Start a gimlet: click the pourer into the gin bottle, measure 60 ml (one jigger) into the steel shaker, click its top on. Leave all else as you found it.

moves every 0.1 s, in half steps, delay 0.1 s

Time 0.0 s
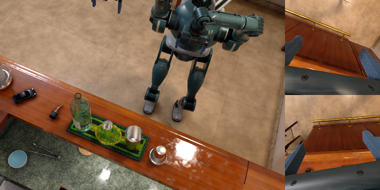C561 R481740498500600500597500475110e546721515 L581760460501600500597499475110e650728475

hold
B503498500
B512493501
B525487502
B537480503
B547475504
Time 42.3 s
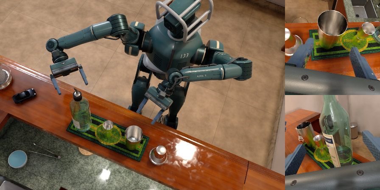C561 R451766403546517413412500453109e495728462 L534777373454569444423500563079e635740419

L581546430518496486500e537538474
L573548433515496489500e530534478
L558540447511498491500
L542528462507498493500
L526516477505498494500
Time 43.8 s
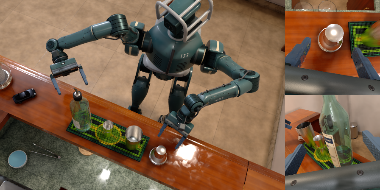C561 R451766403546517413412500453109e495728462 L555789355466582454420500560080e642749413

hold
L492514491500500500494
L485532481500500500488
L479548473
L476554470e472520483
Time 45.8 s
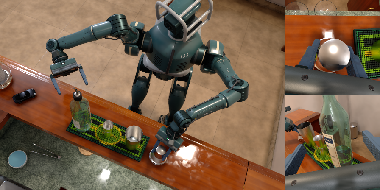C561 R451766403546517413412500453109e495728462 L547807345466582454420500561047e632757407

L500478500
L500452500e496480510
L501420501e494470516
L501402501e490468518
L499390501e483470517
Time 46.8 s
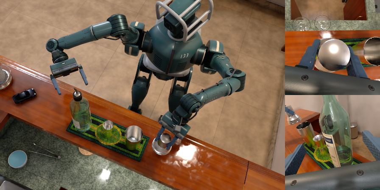C561 R452766403546517413412500453109e495728462 L545770347464582455420498561047e623746413

R500500500 L402494538507500519500e451504504
L410508535505500518500e458508502
L435518528503500511500e470508500
L461522516e483506498
L482516508501500501500e494504498
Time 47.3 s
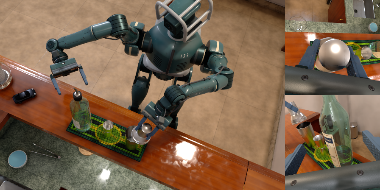C561 R451766403546517413412500453109e496728462 L522768356453578459422484560047e610747415

Le499502499
hold
hold
hold
L493502502
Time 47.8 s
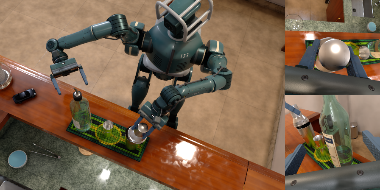C561 R452766403546517413412500453109e496728462 L521770356452578460422483560047e610747414

L486502504
L482502505
L483502507
L488502505
L490500505
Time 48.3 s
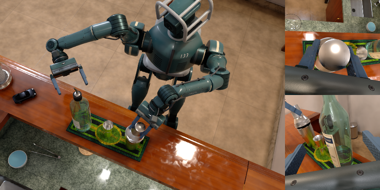C561 R451766403546517413412500453109e496728462 L518770357453578460422483560047e607748415

L492500503498500496500
L493502505495500490500
L493504505495500488500
L493504505494500486500
L493506502495500485500
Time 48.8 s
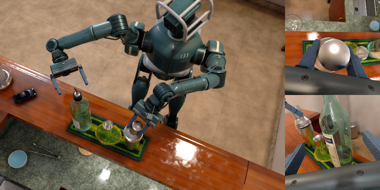C561 R452766403546517413412500453109e496728462 L516771358458580457421490560047e602748417

L494508500495500485500
L497508500495500490500
L503506500
L506504500
hold
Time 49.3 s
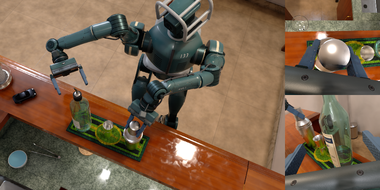C561 R451766403546517413412500453109e496728462 L515772359465582454420500561047e598748418

hold
hold
L501502499
L501506499501500499500
L499514499503500497500
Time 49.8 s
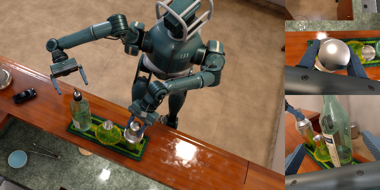C561 R452766403546517413412500453109e496728462 L515773359465582454420500561047e599748418

L494524500504500496500
L493534499505502497500
L493546499510502495500e487514496
L490556499511502494500
L487566499512502492500
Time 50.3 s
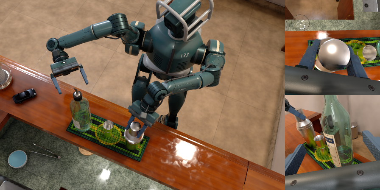C561 R452765404546517413412499453109e495727462 L516774358466582455420500561047e597749418

L489568498
hold
hold
hold
L491546498505502497500
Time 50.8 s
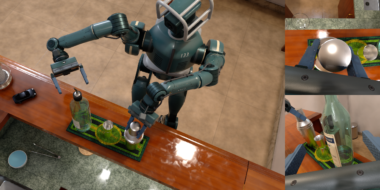C561 R452765404546517413412499453109e495728462 L516775358467583456420500560048e596749418

L494534500504502498500
L496520499501502501500
L499508499500500500500
L499498499499500501500
L499490499
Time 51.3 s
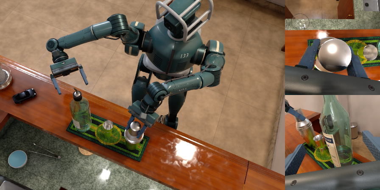C561 R452766403546517413412500453109e496728462 L516775358466583455420500560048e598749418

L499486499
L500486500
hold
hold
hold
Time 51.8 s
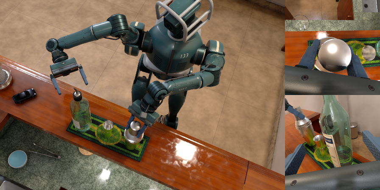C561 R452766403546517413412500453109e496728462 L516773358465582455420500560048e598748418

L501504501
L501508501
L500510500
L500508500500500500531
hold
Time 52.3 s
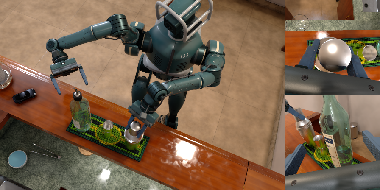C561 R452766403546517413412500453109e496728462 L515774358465582455420500560048e599748418

hold
hold
hold
hold
L501498501
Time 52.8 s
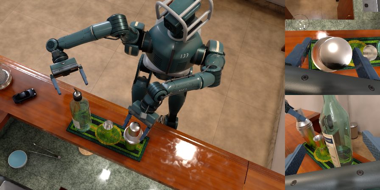C561 R452766403546517413412500453109e496728462 L516775358465582455420500560079e599748418

L505484507
L511464515
L519440527e514466520
L526424534e516460527
L528414538
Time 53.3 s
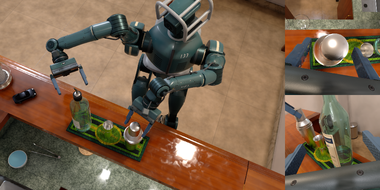C561 R452766403546517413412500453109e496727462 L518766362465582454420500560079e602742421

L525420535
L519438527
L514458518
L506480508
hold
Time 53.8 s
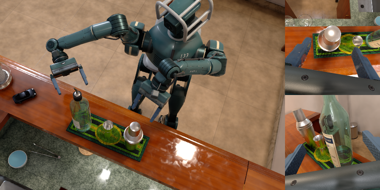C561 R452766403546517413412500453109e495728462 L524749369465582454420500560079e602738426

hold
L500500500
hold
hold
hold
